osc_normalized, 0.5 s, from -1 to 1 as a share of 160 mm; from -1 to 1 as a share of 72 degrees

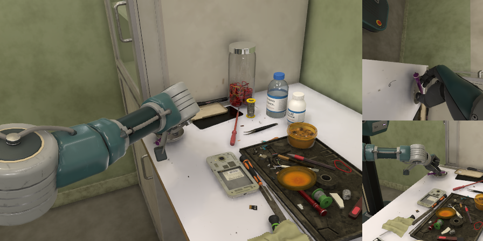R 571 -71 23, 49 47 -74, -69 72 0, 20, tips 15 29 124, 23 64 125, 6 65 125, -10 41 66, -22 39 60. Camera 398 -757 447, 26 83 -49, 94 -33 -8

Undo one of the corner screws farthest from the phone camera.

[0.004, -0.003, 0.016, 0.000, 0.000, 0.000, 0.78, -0.001, 0.033, 0.000, -0.001, -0.037, -0.002, 0.000, -0.032, 0.000, 0.000, 0.000, 0.000, 0.000, 0.000, 0.000]
